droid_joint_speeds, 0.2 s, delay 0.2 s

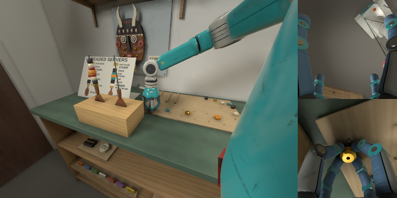R joints 54 73 -77 95 -98 64 -12, 432 -423 822, 0 -1 -100, -68 -73 0, 20, tips 0 -16 124, 18 0 124, 0 18 124, -18 0 123. L joints 112 49 -67 78 -65 111 -30, 454 161 1274, 0 0 -100, 0 -100 0, 126, tips 0 73 123, 73 0 123, 0 -73 123, -73 0 123. Torso joints 477. Base. Head -49 26. Camera 137 -69 1102, 59 -68 -44, -75 -66 0

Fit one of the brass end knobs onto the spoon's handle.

[0.04, 0.06, 0.03, 0.06, 0.04, 0.06, 0.00, 0.96, 0.000, 0.045, -0.011, -0.052, 0.000, -0.016, 0.000, -0.051, -0.016, 0.024, 0.000, -0.018, 0.00, 0.00, 0.00, 0.00, 0.00, 0.00, 0.00, 0.00, 0.000, 0.000, 0.000, 0.000, 0.000, 0.000, 0.000, 0.000, 0.000, 0.000, 0.000, 0.000, 0.000, 0.000, 0.000, 0.00, 0.00, 0.00]
